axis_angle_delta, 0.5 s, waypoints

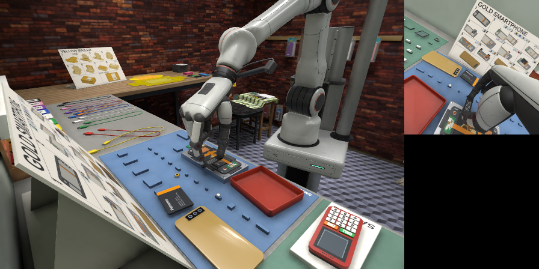R 591 -109 63, 3 12 -99, 96 -27 0, 23, tips 22 39 177, 22 101 178, 9 64 89, -14 61 80, -31 59 73. Base. Camera 1014 154 344, -75 -52 -41, -57 82 -1

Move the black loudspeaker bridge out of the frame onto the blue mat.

position: 7.6 -7.5 -0.1; rotation: -0.44 -0.83 -0.34 0.3; gripper: 0.8; thumb: 0.1 1.7 -0.4; index: 0.1 -1.4 -0.3; middle: 0.0 0.0 0.0; ring: 0.0 0.0 0.0; little: 0.1 0.0 0.0
base: 0.0 0.0 0.0
